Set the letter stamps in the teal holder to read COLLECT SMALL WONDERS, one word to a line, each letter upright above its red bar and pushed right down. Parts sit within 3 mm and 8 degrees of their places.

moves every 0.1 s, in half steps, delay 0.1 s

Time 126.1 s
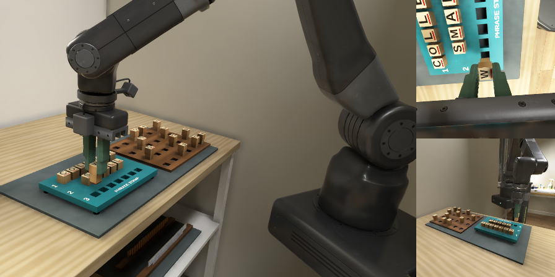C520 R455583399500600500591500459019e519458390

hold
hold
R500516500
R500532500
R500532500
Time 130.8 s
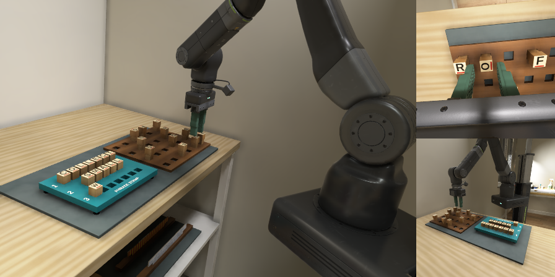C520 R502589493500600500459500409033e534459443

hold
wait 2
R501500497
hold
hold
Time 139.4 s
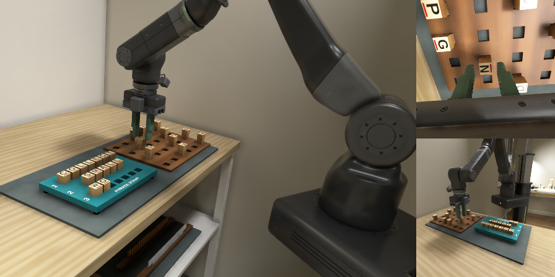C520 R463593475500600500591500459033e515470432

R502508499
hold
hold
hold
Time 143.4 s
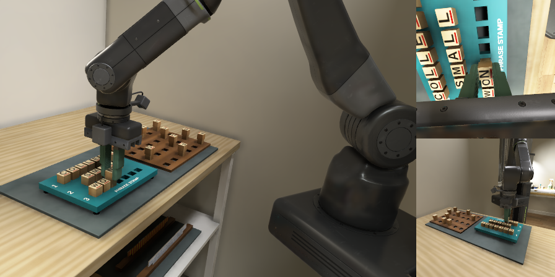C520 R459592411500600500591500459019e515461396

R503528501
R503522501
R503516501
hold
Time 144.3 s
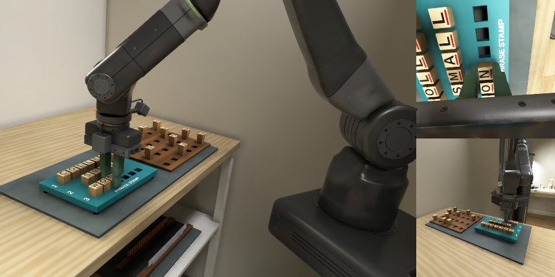C520 R459596410500600500591500459019e513463396

hold
hold
hold
R503494501
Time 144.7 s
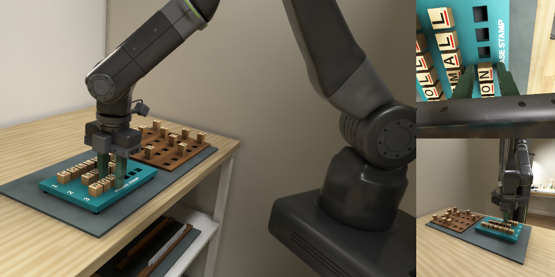C520 R459596411500600500591500459033e513463396

R503474501
R501454502
R502452503
R504464510
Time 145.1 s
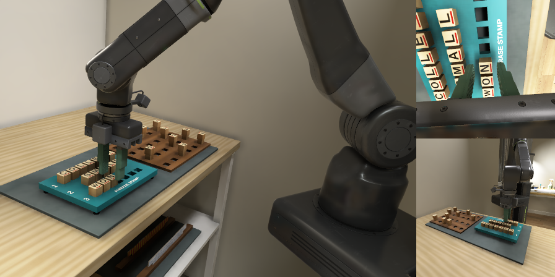C520 R459589411500600500591500459033e516460396

R509476530
R516484554
R523492580
R527496602
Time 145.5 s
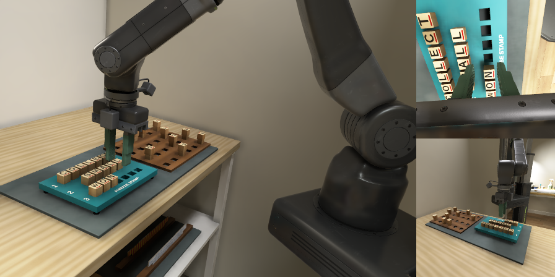C520 R462585419500600500591500459033e520457399

R529498609
R531500611
R529504609
R530510607
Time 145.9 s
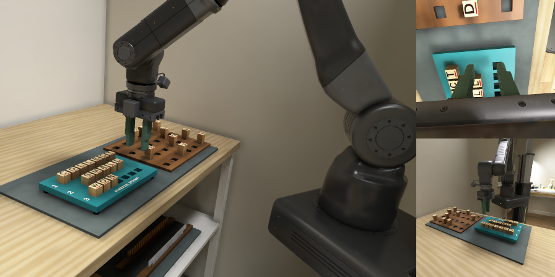C520 R467585443500600500591500459033e522457412

R524518586
R518522562
R510514531
hold
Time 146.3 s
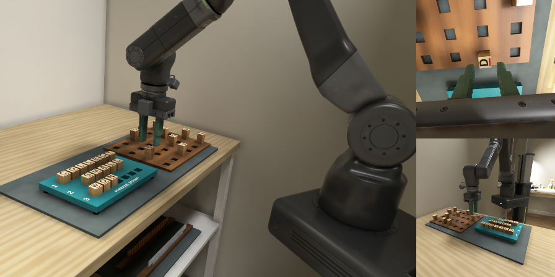C520 R472589460500600500591500459033e521460423

hold
hold
R502500499
hold
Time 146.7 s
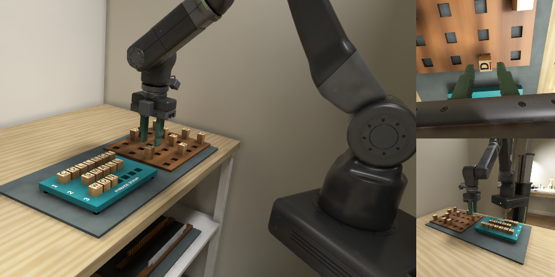C520 R472589460500600500591500459033e521460423

hold
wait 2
R502516499
R502532499
R502530499
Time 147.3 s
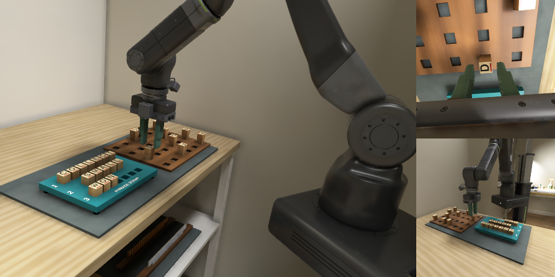C520 R472592460500600500591500459033e520461424

R503518498500500500467
R503508498
hold
hold
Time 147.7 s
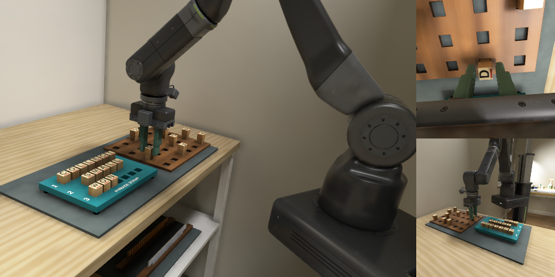C520 R472596460500600500591500459020e517464425

hold
hold
R503494501
R503476501
R503456498
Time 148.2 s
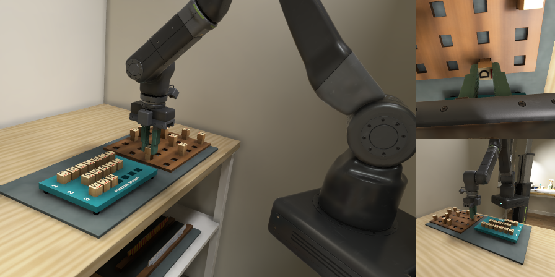C520 R472595460500600500591500459019e517464425

R501438494
R499432487
R494444464
R488464437
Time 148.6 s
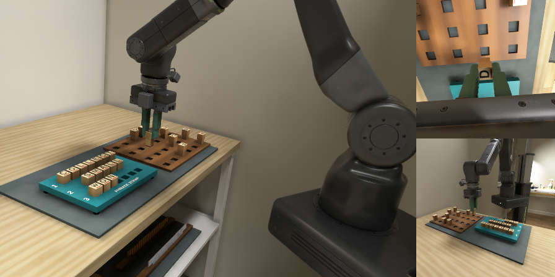C520 R471582458500600500591500459019e523458421

R480482406
R477494382
R475502371
R475508376
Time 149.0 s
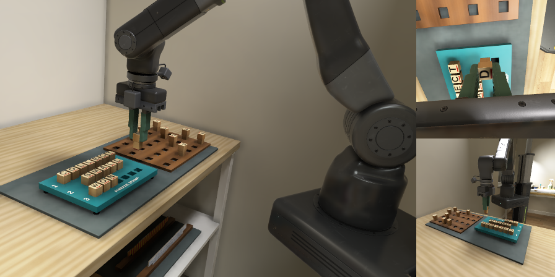C520 R466579436500600501591500459019e525454410

R480518399
R487522428
R492514462
hold
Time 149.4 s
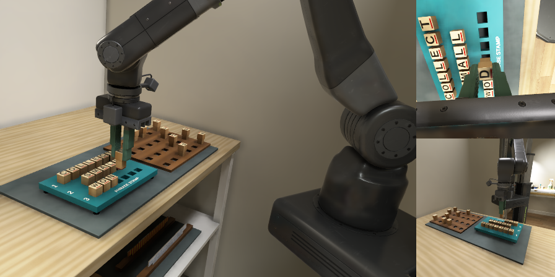C520 R462583416500600500591500459019e522455399

hold
hold
hold
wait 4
R503514501
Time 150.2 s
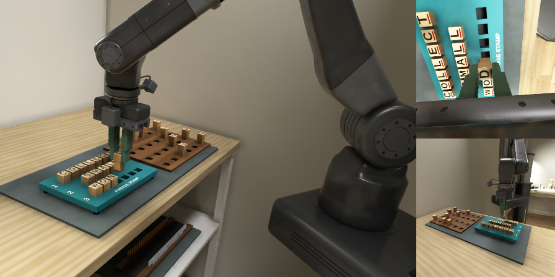C520 R462583416500600500591500459019e522456399

R503530501
R503532501
R500524500
R503520501
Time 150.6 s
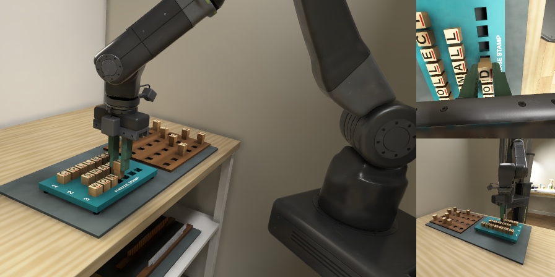C520 R462589416500600500591500459019e519458399

R503520501
R503520501
R503524501
R503526501
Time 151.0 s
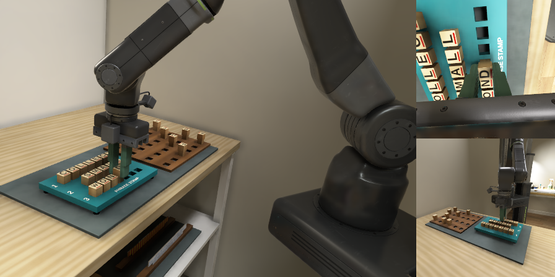C520 R462593416500600500591500459019e516460399

R503524501
R503520501
R503514501
hold
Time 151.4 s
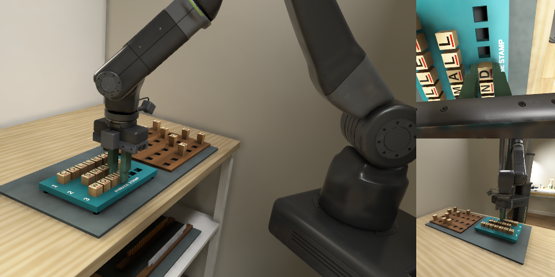C520 R462596416500600500591500459019e514462399

hold
R503508501500500500510
R503500501500500500514
hold
hold
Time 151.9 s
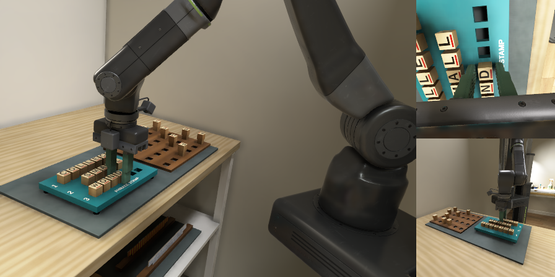C520 R462596416500600500591500459033e514462399

hold
R503492501
R502474499
R503456501
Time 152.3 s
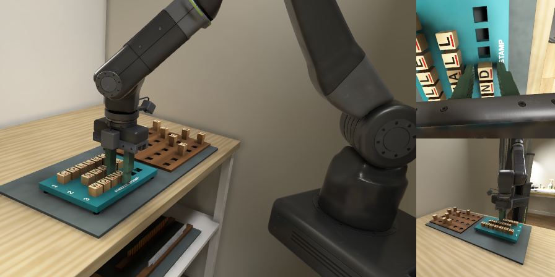C520 R462595416500600500591500459033e514462399

R502452503500502500500
R504462514500506500500
R506474536500518500500
R512484563500534500500
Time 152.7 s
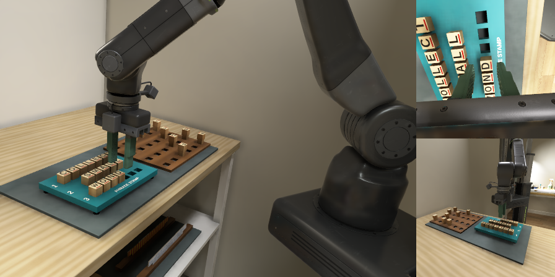C520 R462586418500600500590500456033e520457400

R517492598500550500500
R521496622500562500500
R523500633500568500500
R523500633502568499500
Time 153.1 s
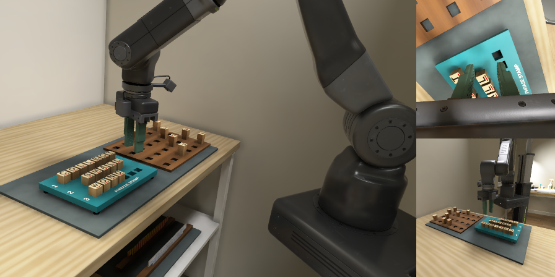C520 R466585440500600500566500425033e521457410

R525500631502568499500
R525498631502568499500
R525498631501568502500
R523500630501568502500
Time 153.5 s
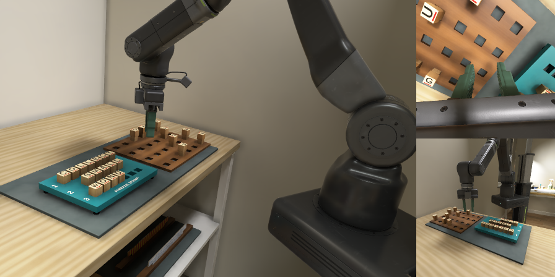C520 R470585469500600500520500402033e522460426

R522504631502568499500
R523510625502564499500
R521518603500552500500
R516522573500538500500
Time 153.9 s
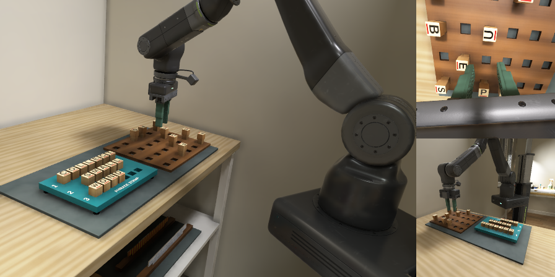C520 R475587497500600500472500404033e522467442

R508514538503520501500
R503504512503506501500
hold
hold
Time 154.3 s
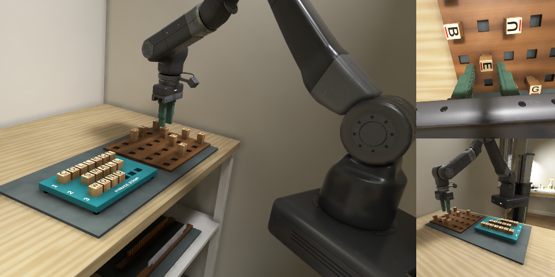C520 R476589504500600500459500409033e522472448

hold
hold
R501498497
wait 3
R502516499
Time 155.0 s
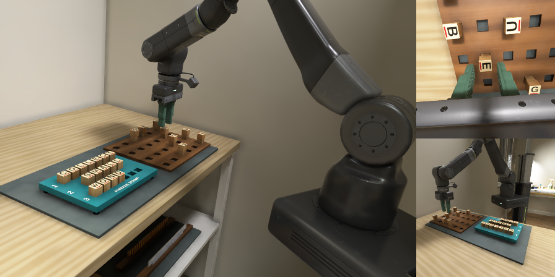C520 R476589504500600500460500409033e522472448

R502532499
R503530498
R502516499500500500467
R502508499
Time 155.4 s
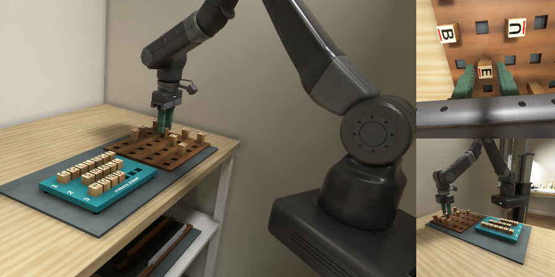C520 R476595504500600500460500409033e520475449

hold
hold
hold
hold
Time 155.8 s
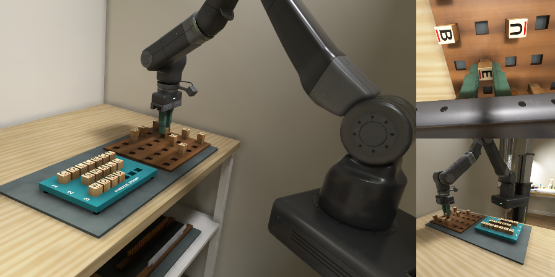C520 R476596504501600500460500409019e519475450

R502494499
R502476499
R502456499
R502438496501504502500
R501432487500508500500
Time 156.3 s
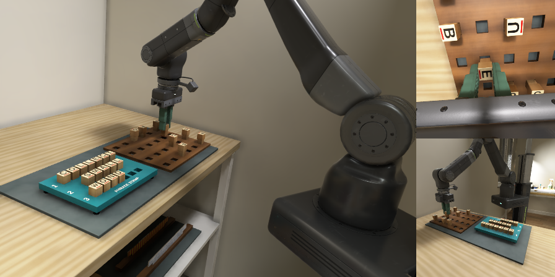C520 R476591504500600500460500409019e521473448

R498444463500518500500
R492464439500532500500
R488480410500550500500
R485492387500562500500
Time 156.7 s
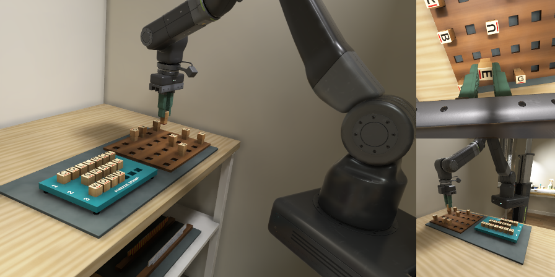C520 R475580496500600500447501415019e525465441

R484498375500566500500
R484500375498568501500
R485498377498570501500
R485498377498570501500
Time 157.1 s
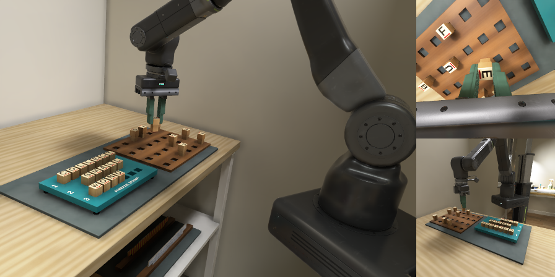C520 R471579471500600501414501449019e525458427

R485498377498568501500
R485500377498568501500
R485504377500568500500
R486508381500566500500
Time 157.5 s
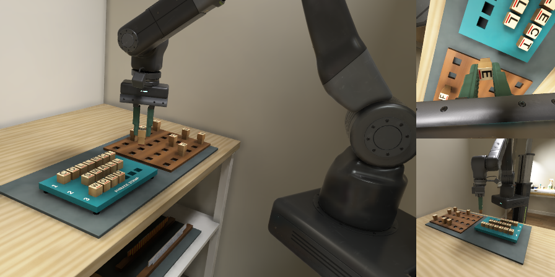C520 R467579444500600500400500498019e525455413

R488514403498556501500
R494520431498540501500
R496514464498522501500
R500504488
